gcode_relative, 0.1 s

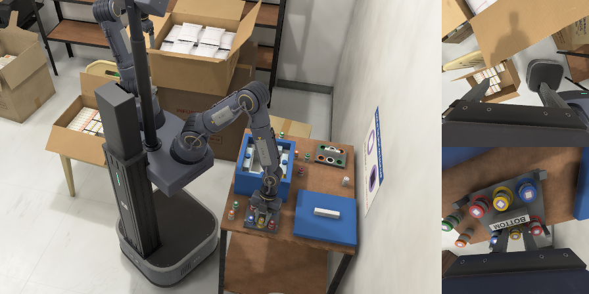R 59 -573 42, -24 -8 -97, 34 -94 0, 29. L 311 455 292, 0 0 -100, 0 -100 0, 110. Base. Camera -754 -1111 1436, 51 48 -72, 71 -71 2

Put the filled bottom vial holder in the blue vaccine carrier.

T1 G91 G1 X0.0 Y0.0 Z2.0
